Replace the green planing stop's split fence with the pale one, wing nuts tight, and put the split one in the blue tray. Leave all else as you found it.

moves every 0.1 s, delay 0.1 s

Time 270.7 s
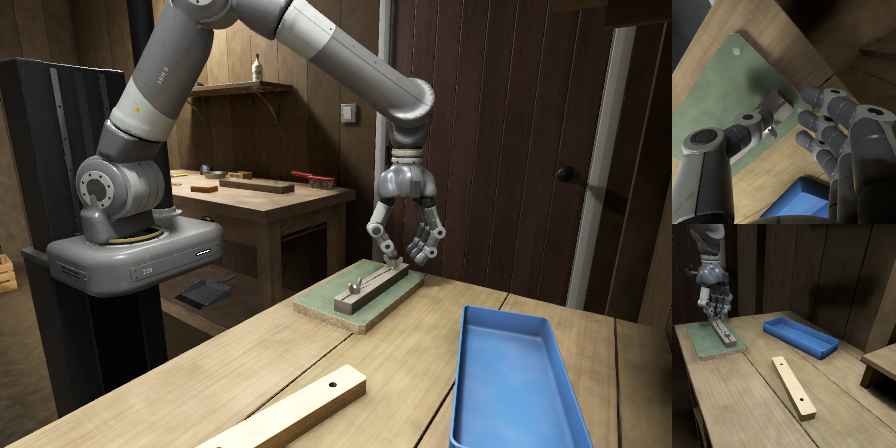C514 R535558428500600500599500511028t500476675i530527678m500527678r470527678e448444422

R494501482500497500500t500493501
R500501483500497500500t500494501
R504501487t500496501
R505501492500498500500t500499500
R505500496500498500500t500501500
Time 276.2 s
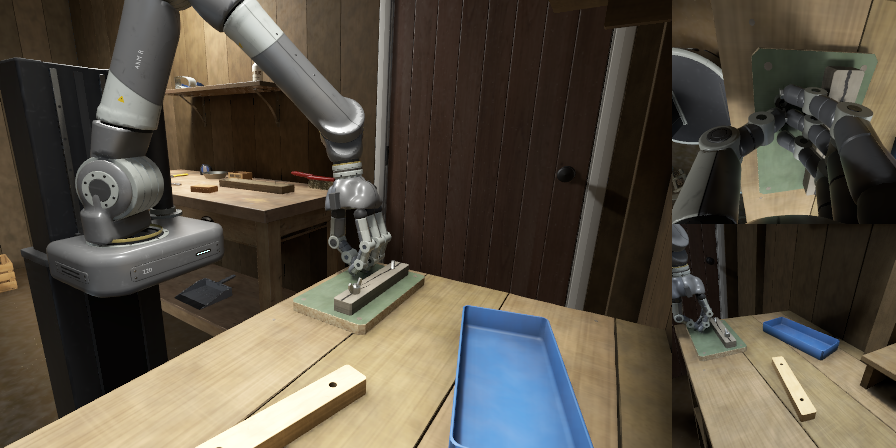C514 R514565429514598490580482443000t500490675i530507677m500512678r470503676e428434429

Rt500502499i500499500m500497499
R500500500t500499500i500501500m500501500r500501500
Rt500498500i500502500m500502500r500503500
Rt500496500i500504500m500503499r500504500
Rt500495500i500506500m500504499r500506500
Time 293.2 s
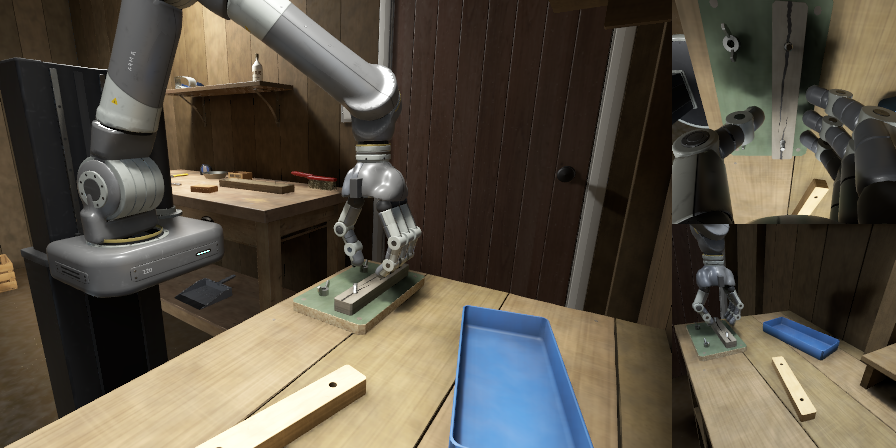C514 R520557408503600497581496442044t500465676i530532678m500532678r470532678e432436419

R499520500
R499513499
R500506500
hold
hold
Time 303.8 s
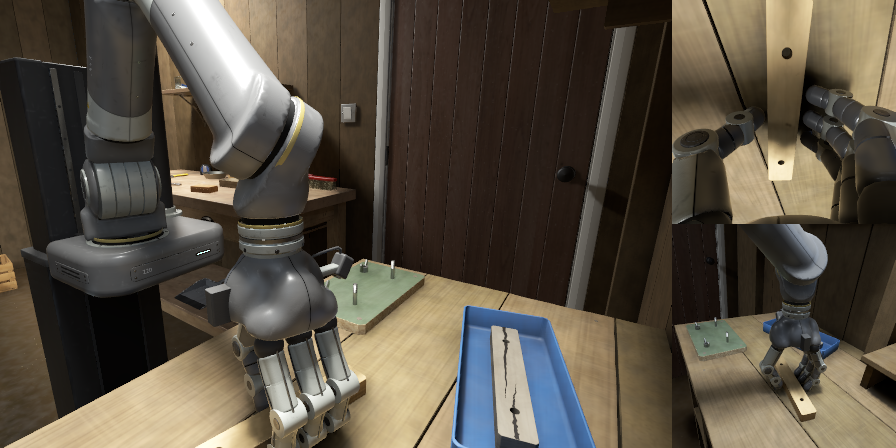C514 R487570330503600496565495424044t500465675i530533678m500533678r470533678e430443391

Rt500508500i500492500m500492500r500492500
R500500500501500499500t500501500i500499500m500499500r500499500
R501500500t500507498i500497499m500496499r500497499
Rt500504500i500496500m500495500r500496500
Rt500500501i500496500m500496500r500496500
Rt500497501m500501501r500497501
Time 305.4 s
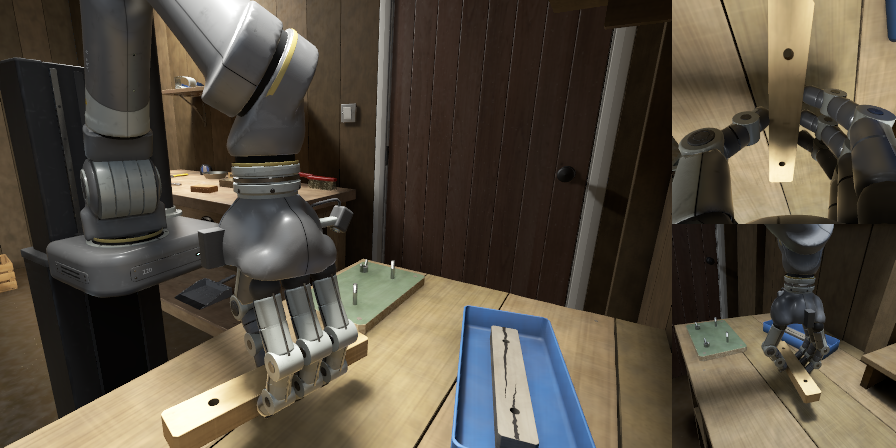C514 R487555330504600496565495424030t500473675i530526678m500527678r470527678e426439396

R500492500
hold
hold
R505500510500499501500
R510498522500497501500
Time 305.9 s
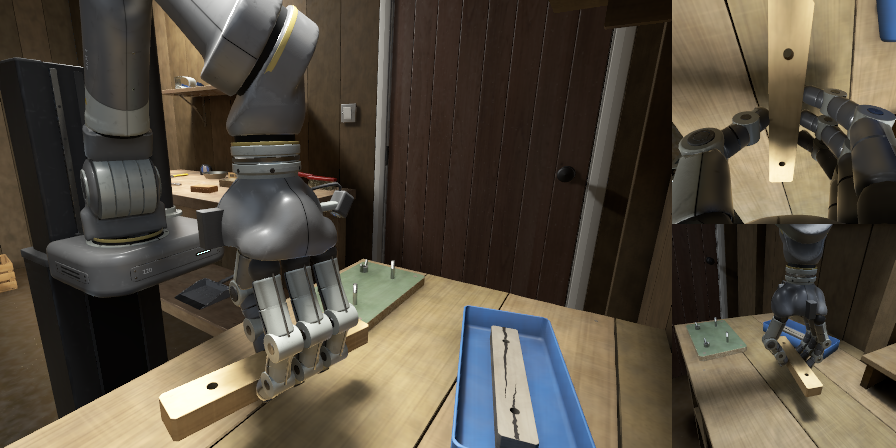C514 R487552330503600497565495424030t500473675i530526678m500527678r470527678e425439397

R515497536499496500500
R517497545499495500500
R519497548500495500500
R520498549501496500500
R520499548501496500500
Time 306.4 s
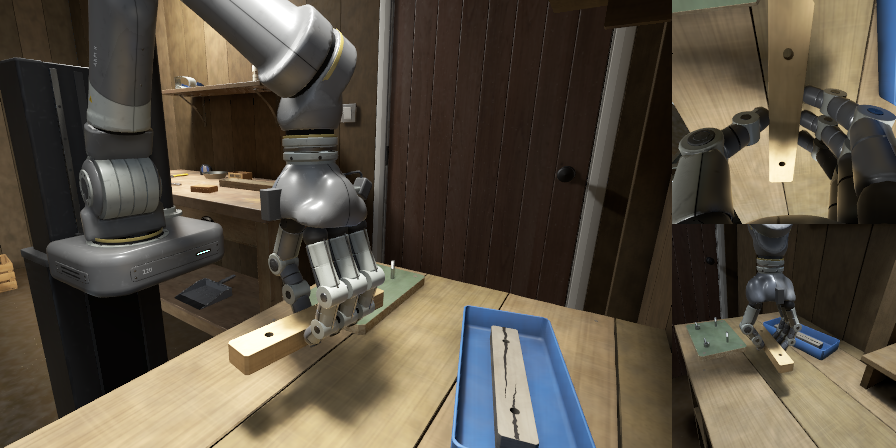C514 R497551352503600496571495430030t500473675i530526678m500526678r470527678e424436405

R520499549500495500500
R520499549500496500500
R520500549501496500500
R520500548501496500500
R520501549501496500500
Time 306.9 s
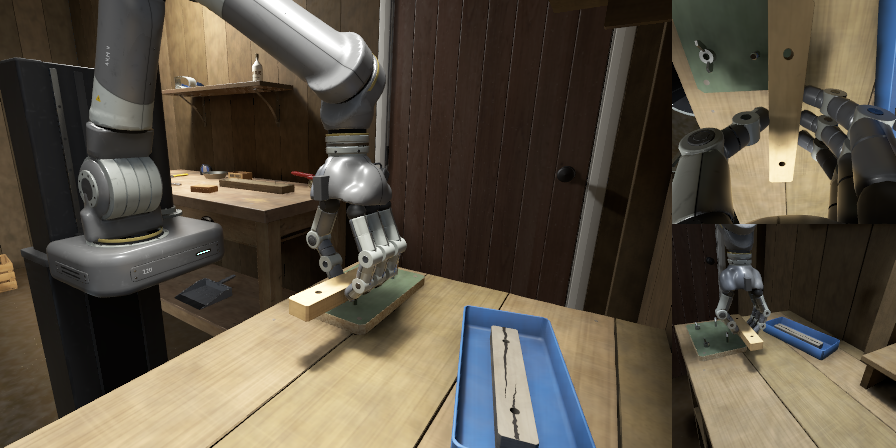C514 R508551380503600497576495436030t500473675i530526678m500526678r470527678e425434413

R519500549500497500500
R519500547500497500500
R517500541501497500500
R514502534501497500500
R509507522
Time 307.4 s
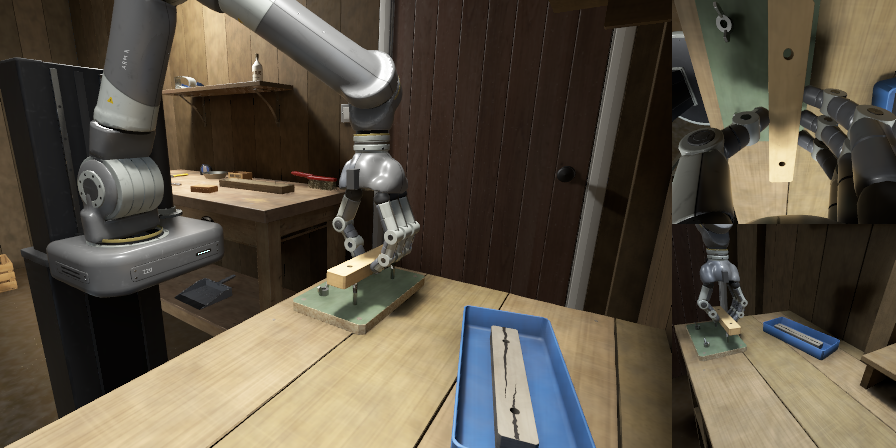C514 R518552404503600497580496440030t500473675i530526678m500526678r470527678e429435418

R504511511
R501508503
hold
hold
R499500500500499499500
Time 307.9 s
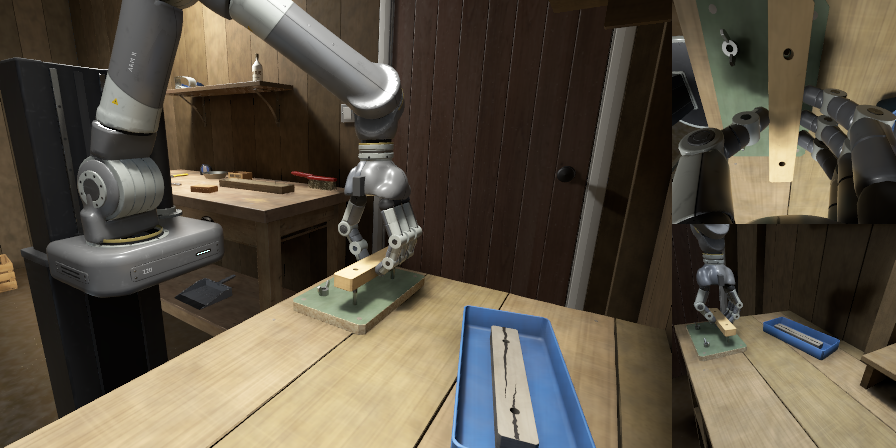C514 R520555409503600497581496441030t500473675i530526678m500526678r470527678e433436418

R499502500
R499503500
R500505500
R500506500
R500507500
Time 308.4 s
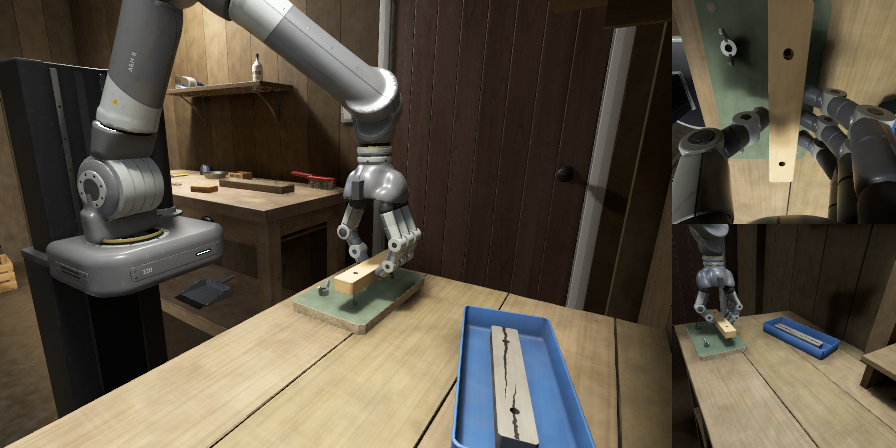C514 R520557409504600497581495442030t500473675i530526678m500526678r470527678e433436418

R500507500
R500506500
R500505500
R499503500
hold
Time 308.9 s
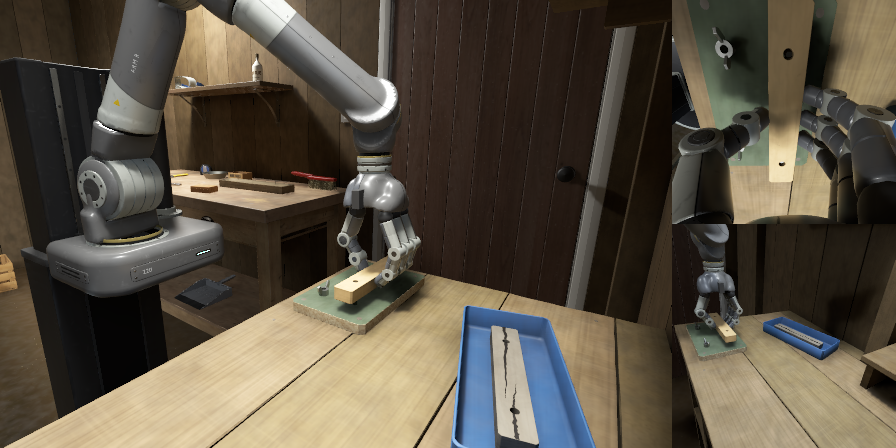C514 R520561409504600497581495442030t500473675i530526678m500526678r470527678e435437417

Rm500490498r500490497
hold
R500500500
hold
R500504500
R500507500
R500509500
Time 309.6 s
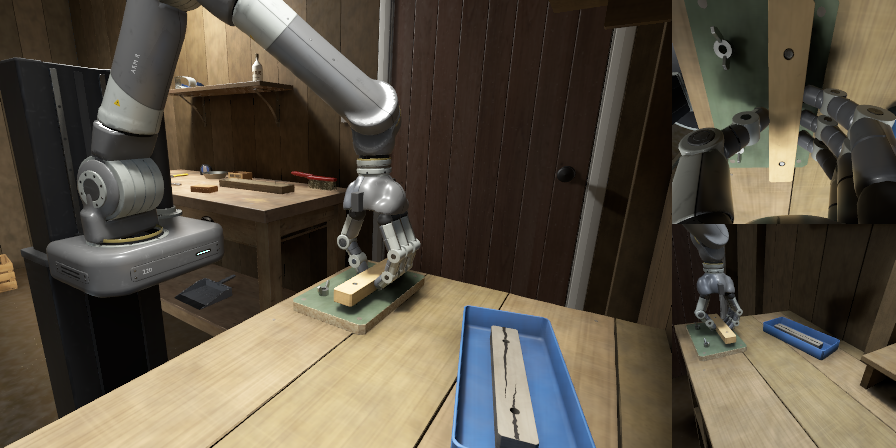C514 R520562409504600497581495442030t500473675i530527678m500526678r470527678e435437417

R500508500
R500506500
R499504499
hold
hold
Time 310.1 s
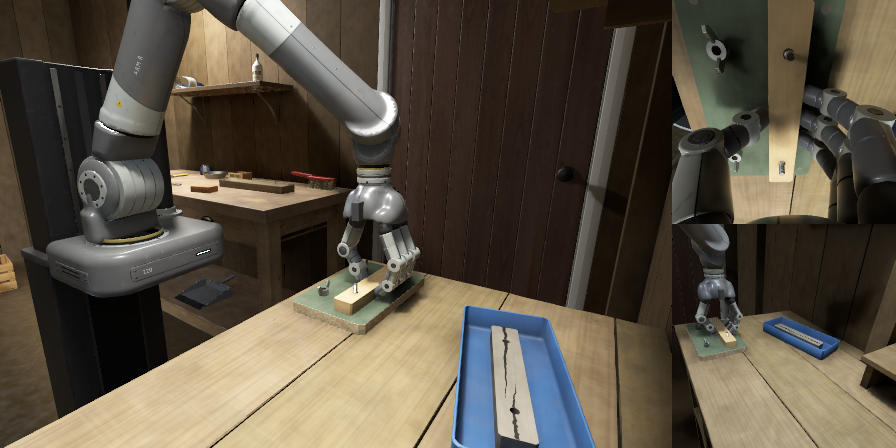C514 R520565409504600497581495442030t500473675i530526678m500526678r470527678e437438417

hold
R500501500t500513496i500492498m500493498r500492498
Rt500505499i500497500m500497500r500497500
R500500500t500499500i500501500m500501500r500501500
Rt500498500i500502500m500502500r500502500
Rt500497500i500503500m500503500r500503500
Rt500497500i500504500m500503500r500504500
Ri500502500m500503500r500502500
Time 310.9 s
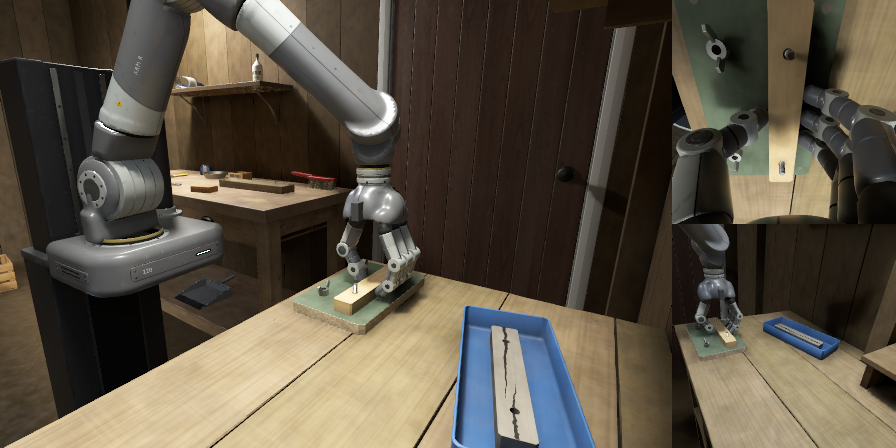C514 R520565409504600497581495442036t500470675i530529678m500529678r470529678e437438417

Rt500498500
Rt500498500
hold
R500498500
R500490500
R500481500i500501500m500501500
R499474503t500499500r500501500
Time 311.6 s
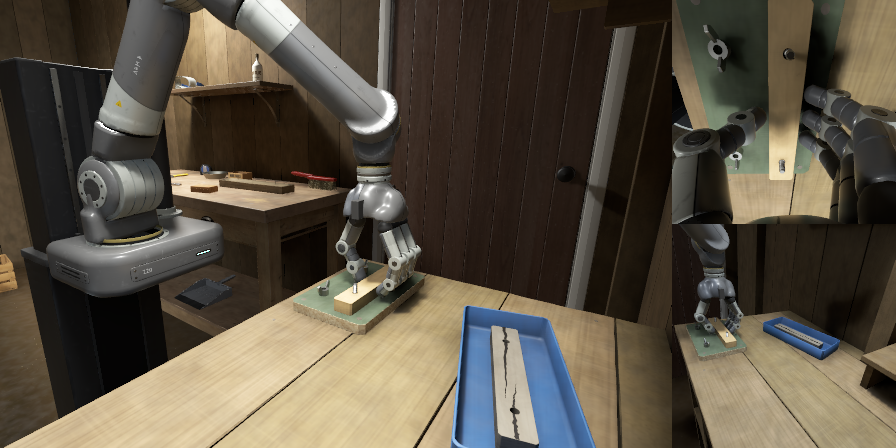C514 R520564409504600497581495442041t500467675i530531678m500532678r470531678e436438417

R498472508
R494479521499500499500
R490489534498500497500
R489497540497500497500
R489502537497500497500
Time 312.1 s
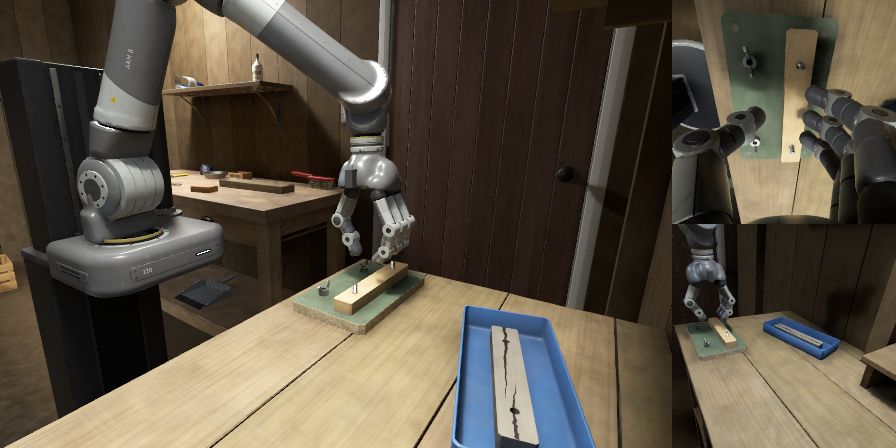C514 R517552418507600496581492442043t500466676i530532678m500532679r470532678e427434422

R493510525
R496515513
R499511504
hold
hold
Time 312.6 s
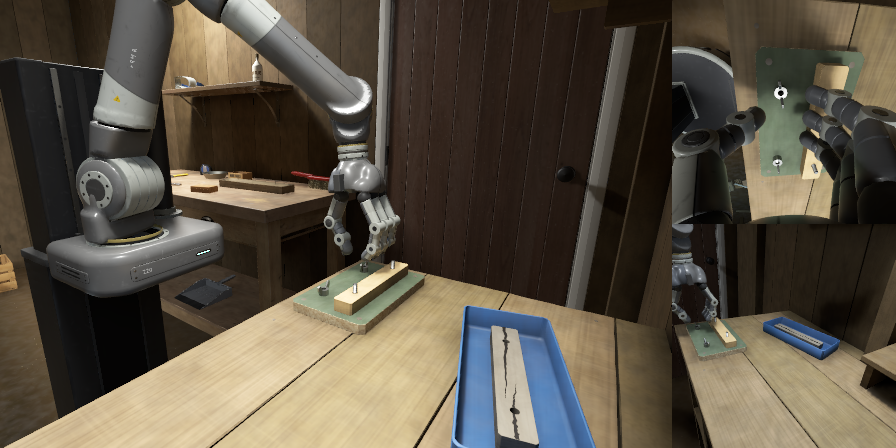C514 R514557429509599493581488442043t500466676i530532678m500532679r470532678e426433426

hold
hold
R501509499500497500500t500504500i500495500m500494499r500495500
R501517499501495500500
R501518499t500504500i500495500m500494500r500495500
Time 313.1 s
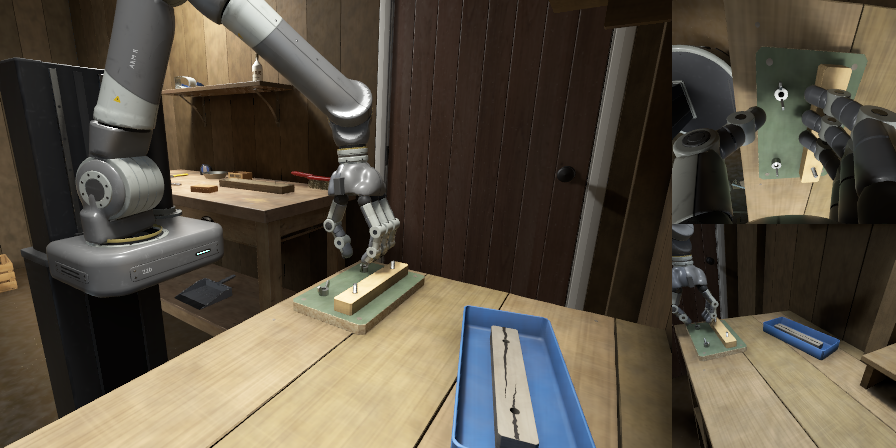C514 R514559429509599493582489445039t500468675i530529678m500530678r470530678e427434425

R500514500t500504500i500495500m500495500r500495500
R500510500t500504500i500495500m500496500r500495500
R500506500t500504500i500495500m500495500r500495500
Rt500504500i500495500m500495500r500495500
Rt500504500i500495500m500495500r500495500
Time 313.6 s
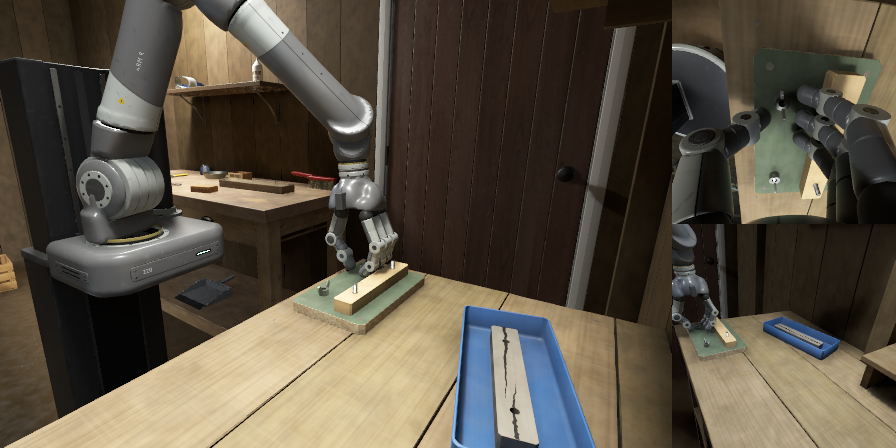C514 R515565429509599494583489446026t500473675i530522678m500522678r470522678e431435424

Rt500504500i500495500m500495500r500495500
Rt500504501i500495500m500495500r500495500
Rt500504501i500495500m500495500r500495500
Rt500504500i500495500m500495500r500495500
Rt500505500i500495500m500495500r500495500
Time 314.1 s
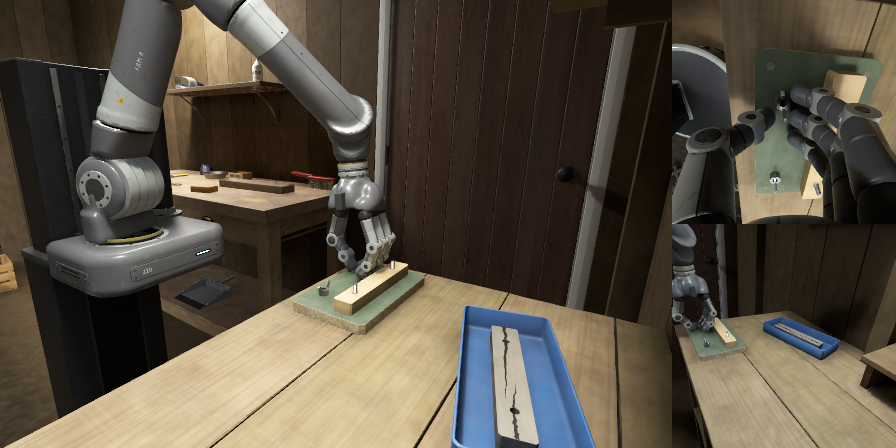C514 R514565429509599494583489446013t500478676i530515678m500515678r470515678e431435424

Rt500505500i500495500m500495500r500495500
Rt500505500i500495500m500495500r500495500
Rt500505500i500495500m500495500r500495500
Rt500505500i500497500
Rt500501499i500499499m500499499r500499499
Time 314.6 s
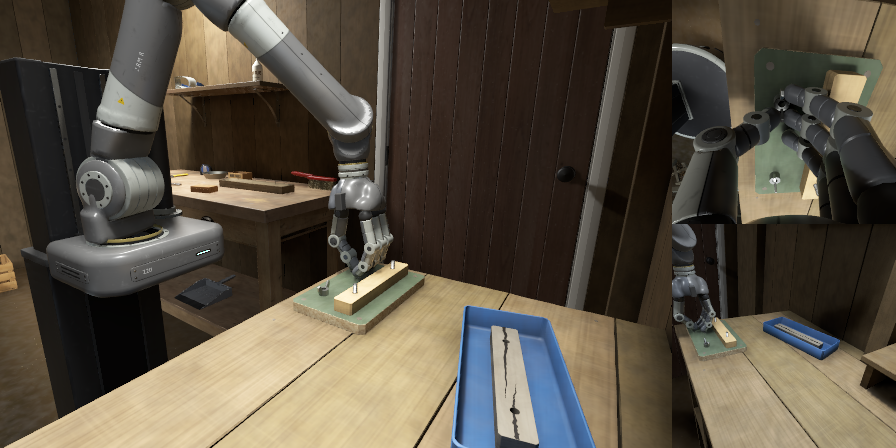C514 R514565429509599494583489446001t500484676i530508678m500509679r470508678e431435424

R500501500t500504498i500498499m500497498r500499499
Rt500508496i500497498m500495497r500497498
R500497500t500509496i500496498
R500492500m500494498r500497499
R500485500
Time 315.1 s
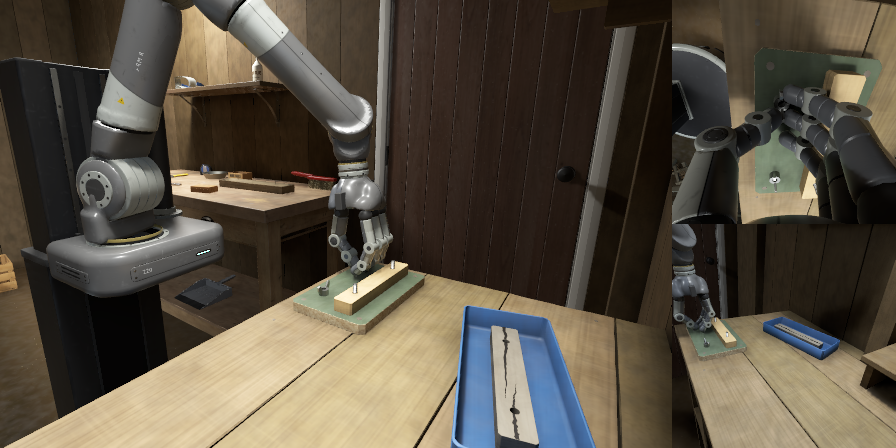C514 R515564429509599494583489446000t500486675i530507677m500509678r470505676e431435424

R500479500i500497499
R500478500m500493497
R500482500
R501490500
R500497500
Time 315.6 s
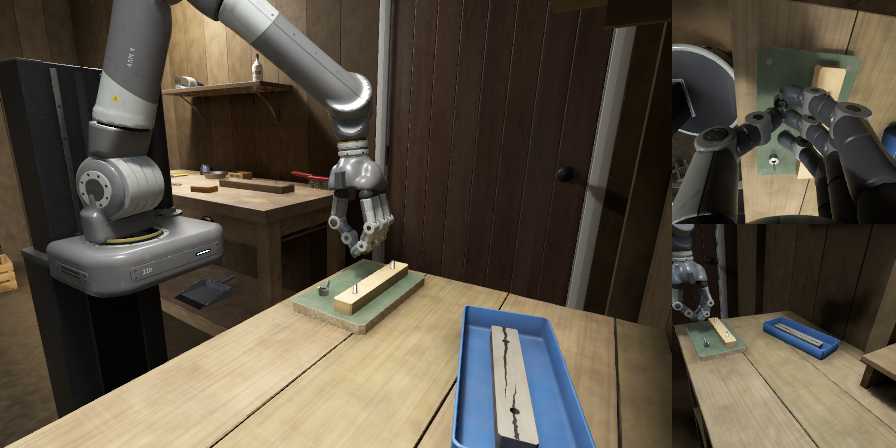C514 R515555429510599494583489446000t500486675i530507677m500509678r470503676e425433426

hold
hold
R504500497499491500500
R509499495499481501500
R514499492500472501500
R518498490500464501500e512505485
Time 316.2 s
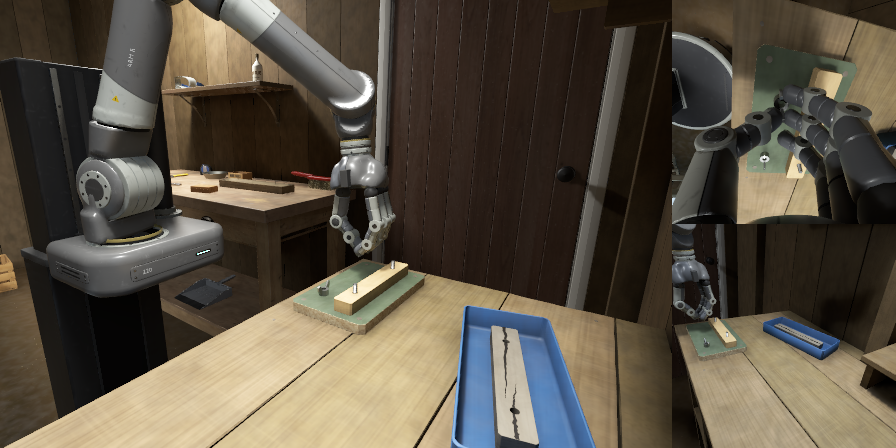C514 R516554428510599495590489458000t500486675i530507677m500509678r470503676e426433425

R519498490500459501500
R518499490501459501500
R517501491501465500500
R517501491500473500500
R517503491500478500500
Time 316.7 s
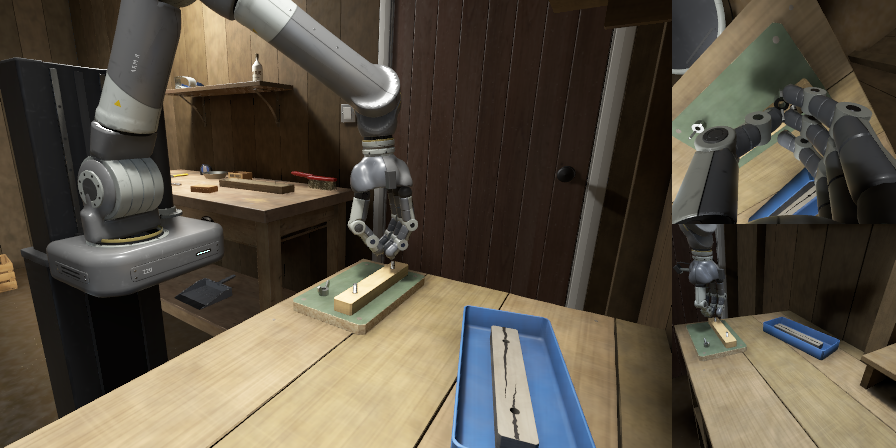C514 R526554423509600502596491527000t500486675i530507677m500509678r470503676e434437416

R516504492500482499500
R510503494500489499500
hold
hold
hold
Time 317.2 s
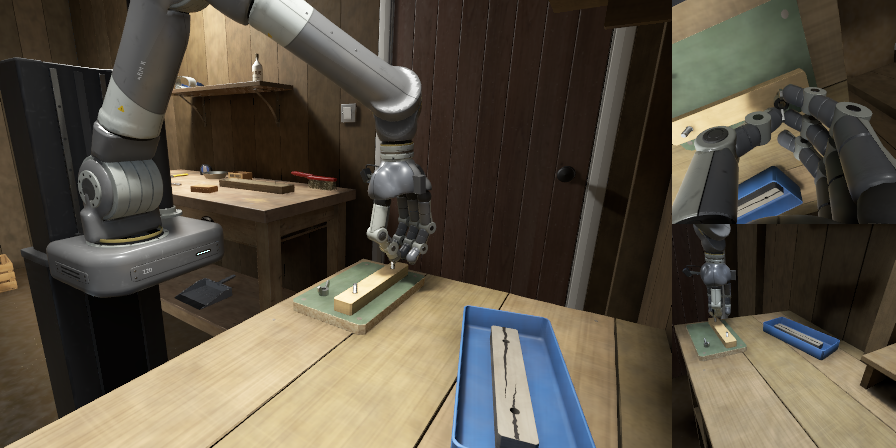C514 R533555420508600505585490552000t500486675i530507677m500509678r470503676e439440411

hold
R501501500
R501502500
R500502500
R499503500
R500504500
